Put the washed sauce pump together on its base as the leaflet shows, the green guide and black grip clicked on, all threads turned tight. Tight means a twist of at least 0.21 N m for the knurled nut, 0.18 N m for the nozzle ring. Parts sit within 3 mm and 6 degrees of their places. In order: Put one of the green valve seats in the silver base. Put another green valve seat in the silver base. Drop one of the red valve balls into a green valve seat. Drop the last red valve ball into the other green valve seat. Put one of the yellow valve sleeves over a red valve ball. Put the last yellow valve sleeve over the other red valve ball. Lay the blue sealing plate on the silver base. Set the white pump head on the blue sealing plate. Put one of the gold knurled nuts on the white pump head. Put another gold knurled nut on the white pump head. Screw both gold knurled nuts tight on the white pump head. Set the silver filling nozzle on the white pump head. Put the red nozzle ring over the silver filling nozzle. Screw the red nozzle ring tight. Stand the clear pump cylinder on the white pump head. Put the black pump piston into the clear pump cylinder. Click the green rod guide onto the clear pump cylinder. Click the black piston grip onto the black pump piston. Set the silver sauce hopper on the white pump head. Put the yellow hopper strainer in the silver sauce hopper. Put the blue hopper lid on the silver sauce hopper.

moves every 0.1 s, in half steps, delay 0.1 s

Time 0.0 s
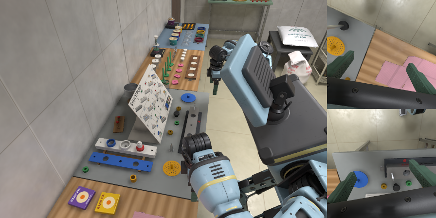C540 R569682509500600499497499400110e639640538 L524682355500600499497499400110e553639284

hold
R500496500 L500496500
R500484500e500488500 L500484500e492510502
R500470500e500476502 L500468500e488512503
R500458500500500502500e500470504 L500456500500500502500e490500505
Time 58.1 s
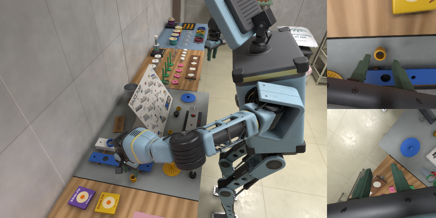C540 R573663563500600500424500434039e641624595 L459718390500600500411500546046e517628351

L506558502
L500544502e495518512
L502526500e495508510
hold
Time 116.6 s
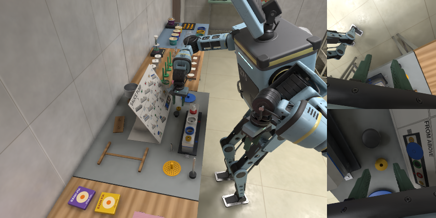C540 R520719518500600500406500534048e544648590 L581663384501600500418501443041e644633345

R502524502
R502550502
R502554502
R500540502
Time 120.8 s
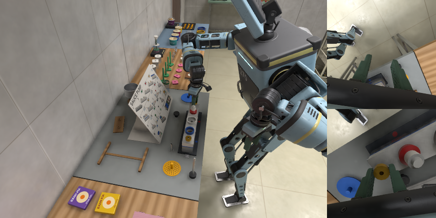C540 R544706504502600500454501411031e538640580 L581663384501600500418501443041e643633345

hold
R500510500
R500520500
R500516500
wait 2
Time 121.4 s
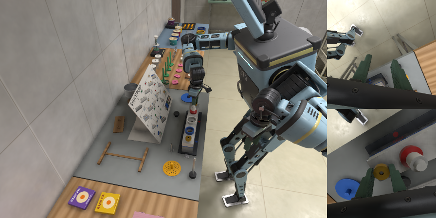C540 R544709504502600500454501411031e538641580 L581663384501600500418501443041e643633345

L479514519500476502503
L458528539500452502500
L445536550500438500500
L441538552500434500500
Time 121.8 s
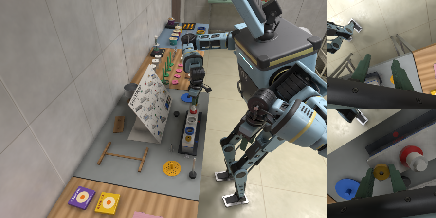C540 R544709504502600501454501411031e538641580 L576667389500600500433500425044e634627344

L441538554500432500500
L441538556502430500500
L439538556502430502500e409460516
L439538556500430500500
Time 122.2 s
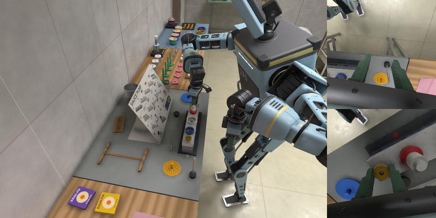C540 R544709504502600501454501411031e538641580 L563676401501600500478500402044e615618346

L439536554500430500500
L441538556500430502500
L441538556500430502500
L441538556502430500500e415492545
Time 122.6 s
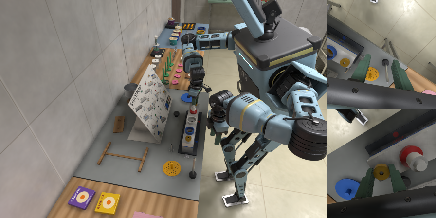C540 R544709504502600501454501411031e538641580 L552683411500600499523499403044e599614351

L439540554502430500500
L441538554500430502500
L443538554500432502500
L443536552500432502500
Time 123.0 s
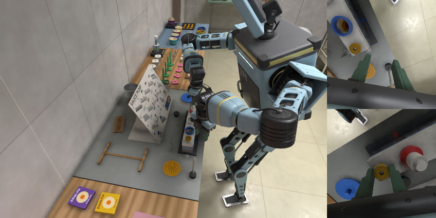C540 R544709504502600501454501411031e538641580 L540692423501600500568499427044e581614361

L451532545500442500500e445510550
L460526537500454500500e458506541
L477514519500474500500
hold
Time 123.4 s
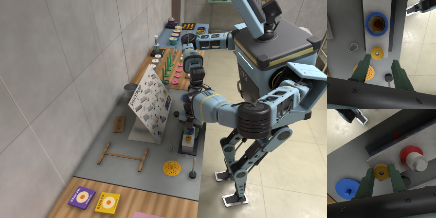C540 R544709504502600500454501411031e538641580 L529699433501600499592499462044e569617372

hold
L500500498500500502500
L500500500
hold
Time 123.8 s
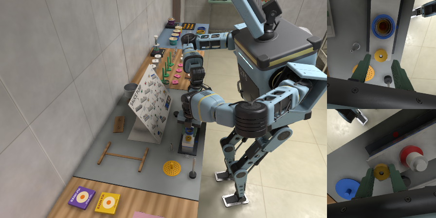C540 R544709504502600501454501411031e538641580 L528699433500600500594500466044e568617373

L500504500
L498520500
L498538500
L498542500
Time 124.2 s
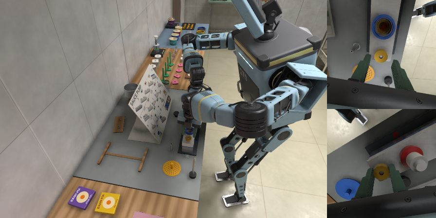C540 R544709504502600501454501411031e538641580 L528702433500600499594500466044e567619373

L498534500
L500520500
L500506500
hold
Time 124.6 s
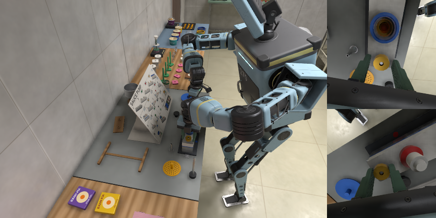C540 R544709504502600501454501411031e538641580 L528708433500600499594500466044e566622374

L500500500500500500480
hold
hold
hold
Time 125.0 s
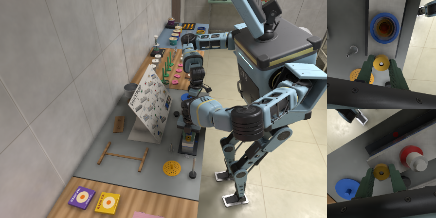C540 R544709504502600501454501411031e538641580 L528708434500600500594500466031e566622374

hold
L500500500500500500491
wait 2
R498502500500548500500 L500500500500546500500e500496500
R498502500500594502500 L500500500500592500500
R498502500500612502500 L500500500500610500500e500496500
R498502500500612500500 L500500500500612500500
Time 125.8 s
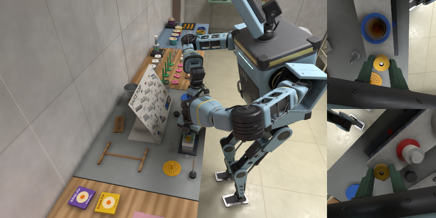C540 R544709504502600500428501431031e538643580 L528708434500600500578500437031e566622374

R498502500502614500500e504514502 L500500500500612500500e498496502
R498502500502616502500 L500500500500614500500
R498502500502614502500 L500500500500612500500
R500502502502614500500 L500500500500612500500e498498502
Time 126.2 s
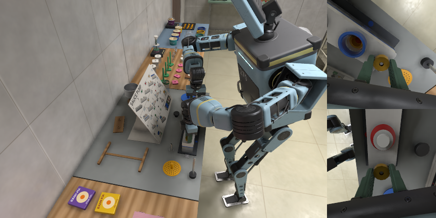C540 R544709504502600500400502507031e539647581 L528708433500600500506500400031e566621374

R500502502500614502500 L500500500500614500500
R500502502502614502500 L500500500500614500500
R500502502502614500500e506518500 L500500500500612500500e500498502
R500502502502614500500 L500500500500612500500
